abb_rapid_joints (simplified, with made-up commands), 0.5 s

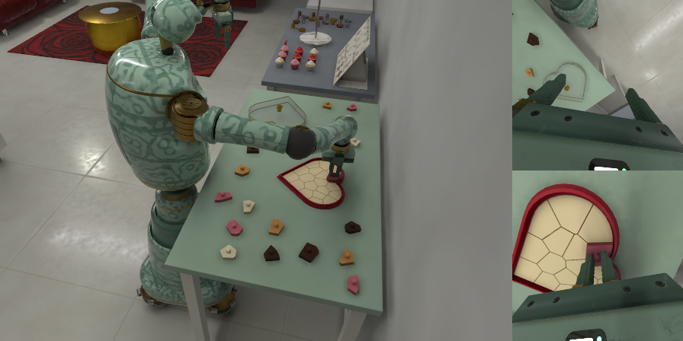R joints 91 39 -106 72 -112 84 -53, 557 -294 903, -1 -1 -100, 88 -47 0, 13. L joints 169 60 -137 123 163 -113 86, 334 300 1220, 0 0 -100, 0 100 0, 110. Torso joints 359. Base. Camera -114 -1129 1842, 29 68 -67, 92 -38 1
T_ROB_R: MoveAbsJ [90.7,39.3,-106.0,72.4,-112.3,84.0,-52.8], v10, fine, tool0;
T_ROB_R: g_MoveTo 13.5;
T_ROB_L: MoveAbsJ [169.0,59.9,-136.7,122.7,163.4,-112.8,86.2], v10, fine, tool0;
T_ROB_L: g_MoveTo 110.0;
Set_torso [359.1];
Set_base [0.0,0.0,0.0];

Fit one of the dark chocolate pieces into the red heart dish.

T_ROB_R: MoveAbsJ [91.9,39.7,-106.1,73.3,-112.3,85.2,-53.0], v20, fine, tool0;
T_ROB_R: g_MoveTo 24.5;
